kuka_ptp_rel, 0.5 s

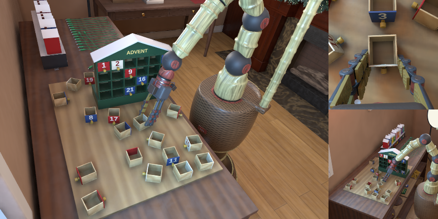R joints 14 -4 33 114 19 13 -27, 547 -110 50, 42 -3 -91, -9 -100 -1, 50. Torso joints 140. Camera 1095 444 778, -58 -48 -65, -70 70 11

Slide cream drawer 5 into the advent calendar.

PTP_REL {A1 -1.86, A2 -1.08, A3 -6.54, A4 4.46, A5 -17.96, A6 1.21, A7 25.58}
GRIP(43.5)
